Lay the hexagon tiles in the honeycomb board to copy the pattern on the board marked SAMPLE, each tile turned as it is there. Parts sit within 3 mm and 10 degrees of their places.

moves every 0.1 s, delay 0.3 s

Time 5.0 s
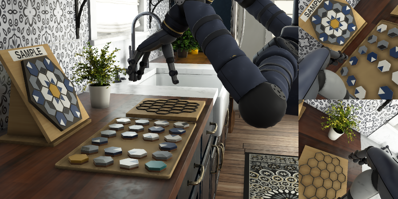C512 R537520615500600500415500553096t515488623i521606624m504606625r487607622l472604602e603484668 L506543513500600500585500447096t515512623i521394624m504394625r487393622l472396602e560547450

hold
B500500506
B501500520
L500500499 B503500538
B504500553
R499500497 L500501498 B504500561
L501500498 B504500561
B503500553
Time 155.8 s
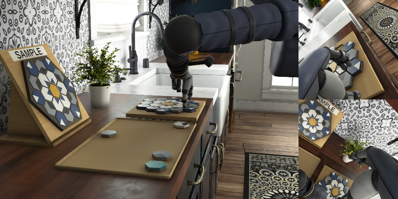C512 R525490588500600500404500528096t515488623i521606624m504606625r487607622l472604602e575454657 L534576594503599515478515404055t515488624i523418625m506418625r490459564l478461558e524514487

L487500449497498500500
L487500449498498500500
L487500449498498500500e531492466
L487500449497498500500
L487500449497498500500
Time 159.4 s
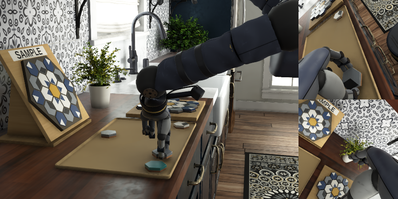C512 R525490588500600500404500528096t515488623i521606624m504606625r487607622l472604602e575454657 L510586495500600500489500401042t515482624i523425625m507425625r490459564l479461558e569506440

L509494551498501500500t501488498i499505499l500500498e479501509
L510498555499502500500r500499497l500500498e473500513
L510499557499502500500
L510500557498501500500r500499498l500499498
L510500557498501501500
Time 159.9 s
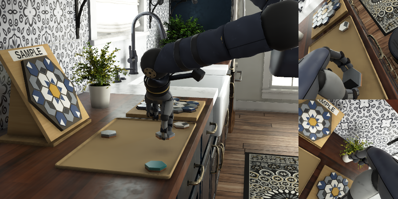C512 R525490588500600500404500528096t515488623i521606624m504606625r487607622l472604602e575453657 L514579516500600497487497401042t515482624i524425625m507425625r490459559l479460554e561506444

L511500556499502501500
L511499556499502501500r500499499l500499499e463503535
L510499556499501500500e463500539
L510499557499501500500
L510500557498501501500
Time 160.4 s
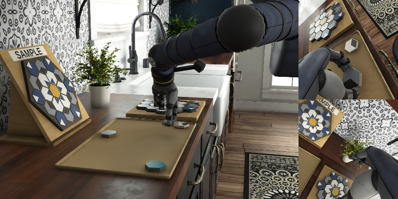C512 R525490588500600500404500528096t515488623i521606624m504606625r487607622l472604602e575454657 L519579543499600494484494401042t515482624i523425625m507425625r490458557l478459552e546509454

L510499556498501501500
L510499556499501501500e474500553
L510499556499502501500e478499554
L510499556499502501500e482500558
L511500556499501500500e487501559
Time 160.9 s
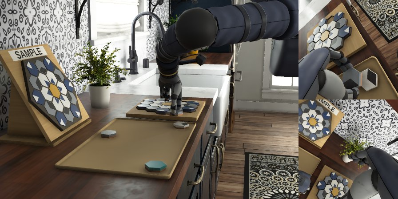C512 R525490588500600500404500528096t515488623i521606624m504606625r487607622l472604602e575454657 L524579573499600490482490402042t515482624i523425625m507425625r490457556l478458551e527510479

L510500556499501500500
L510499556499502501500
L511500556499502501500
L510500556499501501500
L510501555498501501500e510501557
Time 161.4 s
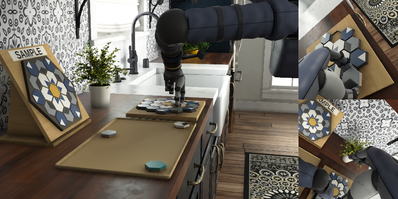C512 R525490588500600500404500528096t515488623i521606624m504606625r487607622l472604602e575454657 L529579607498599487479487403042t515482624i523425625m507425625r490457556l478458551e518511516

L510502553e514502555
L508502548499501501500e517509547
L506502534e515516533
L504502520500501501500e511517519
L501501508
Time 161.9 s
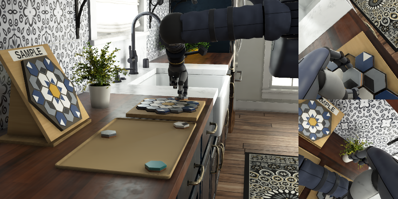C512 R525490588500600500404500528096t515488623i521606624m504606625r487607622l472604602e575454657 L535580636497599483477483404042t515482624i523425625m507425625r490457556l478458551e524514546

hold
hold
L500500500
L500501500
L500504500
